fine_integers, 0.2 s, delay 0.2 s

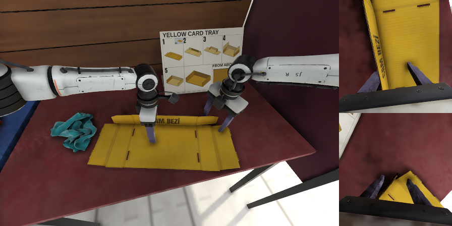R 509 -186 35, 7 6 -100, -80 -59 -9, 80. L 476 66 15, 0 0 -100, -100 3 0, 84. Base. Head 0 49. Camera 147 0 497, 66 0 -75, 0 -100 0
50865,-18646,3486,-27260,13840,-615,8019,47632,6570,1480,21847,-22553,76,8401,0,0,0,-11,8496

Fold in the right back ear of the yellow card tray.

49783,-19123,1848,-27273,13842,-626,8033,47445,6567,513,21950,-22627,237,8358,-3,-3,-1,-22,8479
